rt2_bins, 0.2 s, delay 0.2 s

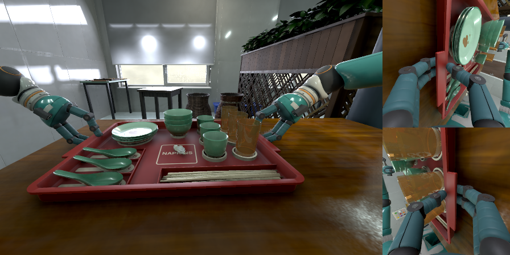R 594 -197 788, -5 76 -65, 3 -65 -76, 10, tips 0 -8 146, 12 21 147, -12 19 146. L 582 282 788, 5 -77 -64, 3 -64 77, 10, tips 0 8 146, 12 -19 147, -12 -19 147. Base. Head 0 21. Camera 190 0 957, 94 0 -35, 0 -100 0

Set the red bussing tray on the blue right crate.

0 128 127 144 128 128 128 255 128 129 128 128 126 128 128 128 128 128 127 143 128 128 128 255 128 126 126 128 133 125 128 133 125 128 128 128 128 128
